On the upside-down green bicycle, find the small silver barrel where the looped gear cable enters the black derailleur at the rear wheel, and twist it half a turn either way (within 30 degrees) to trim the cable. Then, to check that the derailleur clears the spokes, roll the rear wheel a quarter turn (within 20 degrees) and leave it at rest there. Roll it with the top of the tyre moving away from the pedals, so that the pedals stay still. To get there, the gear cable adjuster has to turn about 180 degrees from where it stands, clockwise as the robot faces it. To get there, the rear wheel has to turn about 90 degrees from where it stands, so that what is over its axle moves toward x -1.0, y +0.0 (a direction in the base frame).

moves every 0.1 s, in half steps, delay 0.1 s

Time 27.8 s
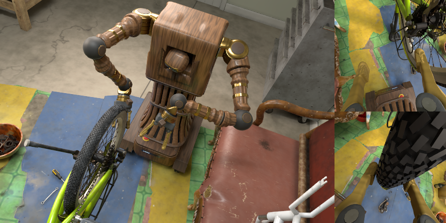C550 R485787454501558419401487490065e454687486 L523759418458578454410470531099e620726439

hold
hold
R499504516507500502531
R494512542518502504500
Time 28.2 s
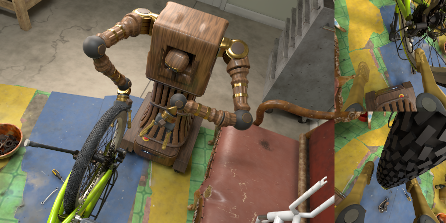C550 R485787454502559419401487489072e454687486 L523759418458578454410470531099e620726439

R491522570531504504500
R488528587538506504500
R486530594542506506500
R486532597542506506500
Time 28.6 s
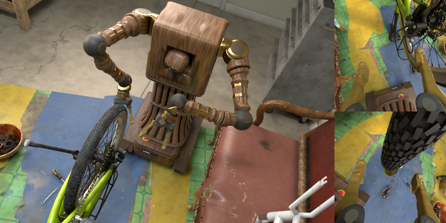C550 R483791466498573432401487489100e455684486 L523759417458578454410470531099e620726439

R489524581536504505500
R493516553
R497506525511502502500
hold
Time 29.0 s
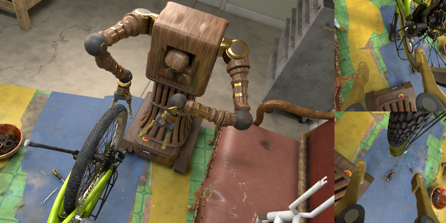C550 R482794476496583444402487489100e456683485 L523759417458578454410470531099e620726439

hold
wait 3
R500500500
hold
hold
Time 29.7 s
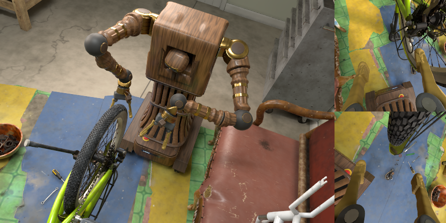C550 R482794476495583445401487489100e457683485 L523759418458578454410470531099e620726439

R501500502
hold
hold
hold
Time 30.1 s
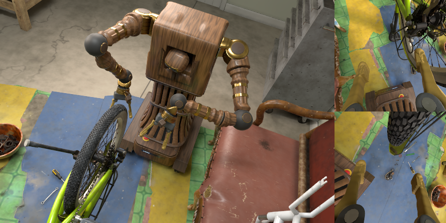C550 R482794476495583445401487489100e457683485 L523759418458578454410470531099e620726439

hold
hold
hold
hold
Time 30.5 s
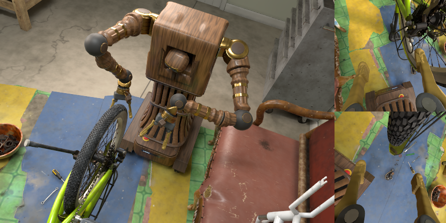C550 R482794476495583445401487489100e457683485 L523759417458578454410470531099e620726439

done
